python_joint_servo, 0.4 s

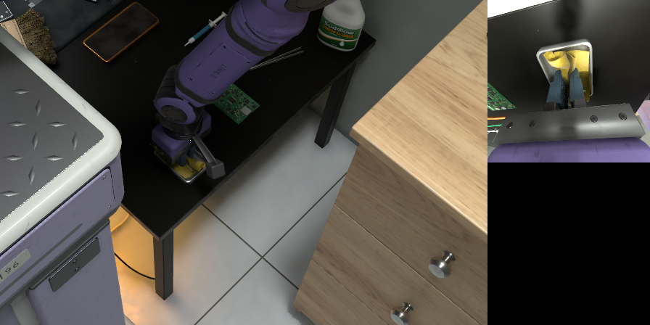R joints 28 104 15 96 36 -24 25, 589 -129 418, -1 1 -100, -100 1 1, 8. Camera 83 -613 1652, 40 28 -87, 67 -73 8
arm.servo_j([0.495, 1.818, 0.259, 1.671, 0.635, -0.422, 0.433])
arm.gripper.move(0.008)

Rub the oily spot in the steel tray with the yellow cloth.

arm.servo_j([0.512, 1.814, 0.246, 1.662, 0.630, -0.403, 0.430])
arm.gripper.move(0.007)
